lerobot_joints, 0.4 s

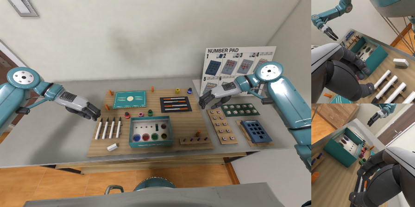R joints 33 49 -13 101 100 -90 -59, 433 -266 951, 1 20 -98, 8 98 20, 36, tips 15 21 124, 24 72 125, 7 72 126. L joints 40 54 -24 102 106 -92 -67, 406 254 952, -2 -16 -99, 18 97 -16, 18, tips 16 -33 123, 24 -65 125, 6 -65 124. Torso joints 302. Base. Camera 146 -5 1351, 62 -4 -78, -6 -100 0
{"right_j1.pos": 33.3, "right_j2.pos": 49.5, "right_j3.pos": -12.7, "right_j4.pos": 100.7, "right_j5.pos": 99.5, "right_j6.pos": -89.5, "right_j7.pos": -58.8, "right_grip.pos": 38, "right_thumb_x.pos": 15.3, "right_thumb_y.pos": 21.2, "right_thumb_z.pos": 124.0, "right_index_x.pos": 24.0, "right_index_y.pos": 72.0, "right_index_z.pos": 125.3, "right_middle_x.pos": 6.6, "right_middle_y.pos": 72.5, "right_middle_z.pos": 125.5, "left_j1.pos": 39.9, "left_j2.pos": 53.5, "left_j3.pos": -24.4, "left_j4.pos": 102.1, "left_j5.pos": 106.0, "left_j6.pos": -91.8, "left_j7.pos": -67.2, "left_grip.pos": 18, "left_thumb_x.pos": 15.7, "left_thumb_y.pos": -32.6, "left_thumb_z.pos": 122.9, "left_index_x.pos": 23.6, "left_index_y.pos": -65.1, "left_index_z.pos": 124.8, "left_middle_x.pos": 6.1, "left_middle_y.pos": -65.3, "left_middle_z.pos": 124.3, "t1.pos": 301.5, "forward.pos": 0.0, "left.pos": 0.0, "turn_left.pos": 0.0}

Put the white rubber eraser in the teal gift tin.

{"right_j1.pos": 33.3, "right_j2.pos": 49.5, "right_j3.pos": -12.7, "right_j4.pos": 100.7, "right_j5.pos": 99.5, "right_j6.pos": -89.5, "right_j7.pos": -58.8, "right_grip.pos": 38, "right_thumb_x.pos": 15.5, "right_thumb_y.pos": 21.0, "right_thumb_z.pos": 124.0, "right_index_x.pos": 24.0, "right_index_y.pos": 72.2, "right_index_z.pos": 125.4, "right_middle_x.pos": 6.5, "right_middle_y.pos": 71.9, "right_middle_z.pos": 125.6, "left_j1.pos": 43.7, "left_j2.pos": 49.9, "left_j3.pos": -29.7, "left_j4.pos": 106.8, "left_j5.pos": 105.7, "left_j6.pos": -99.9, "left_j7.pos": -71.1, "left_grip.pos": 25, "left_thumb_x.pos": 15.2, "left_thumb_y.pos": -27.4, "left_thumb_z.pos": 124.6, "left_index_x.pos": 24.1, "left_index_y.pos": -66.4, "left_index_z.pos": 125.3, "left_middle_x.pos": 6.1, "left_middle_y.pos": -66.0, "left_middle_z.pos": 125.3, "t1.pos": 301.5, "forward.pos": 0.0, "left.pos": 0.0, "turn_left.pos": 0.0}
